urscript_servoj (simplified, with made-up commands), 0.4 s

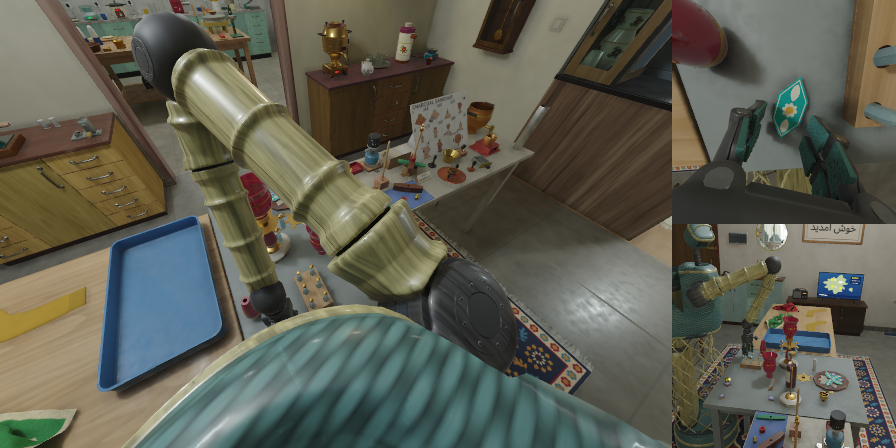R joints 116 -1 17 140 34 27 17, 381 -113 45, 0 0 -100, -64 -77 0, 55. Torso joints 831. Base. Head -48 49. Camera 102 -58 817, 44 -48 -76, -74 -67 0
servoj([2.0268, -0.0153, 0.2918, 2.4501, 0.5897, 0.4770, 0.2996])
rq_move(130)
set_torso([0.831])
set_base([0.000, 0.000, 0.0000])
set_head([-0.8317, 0.8627])

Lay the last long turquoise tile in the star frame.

servoj([1.9863, -0.0051, 0.2847, 2.4340, 0.5689, 0.5003, 0.3013])
set_base([0.000, 0.000, -0.0005])
